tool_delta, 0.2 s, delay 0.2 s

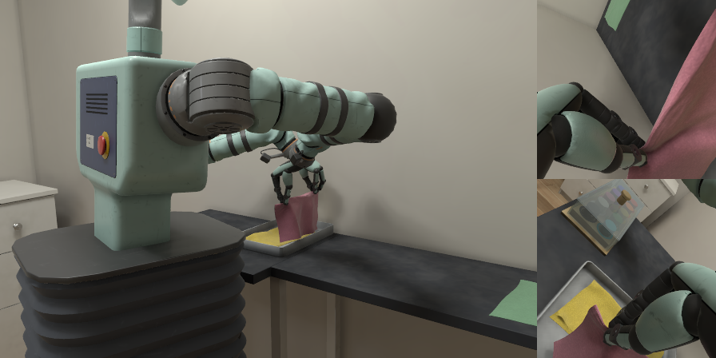R 32 289 1261, 0 100 0, -74 -1 68, 0, tips 13 31 105, 15 41 105, 6 40 107. L 125 289 1381, 20 95 23, -81 3 59, 0, tips 11 -33 106, 16 -42 105, 3 -41 106. Base. Camera 429, 0 18 98, 100 2 0

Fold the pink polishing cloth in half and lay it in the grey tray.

R500500500500500500500t502521492i501489496m498492496 L500500500500500500500t504480493i500513494m501506496 B500500500
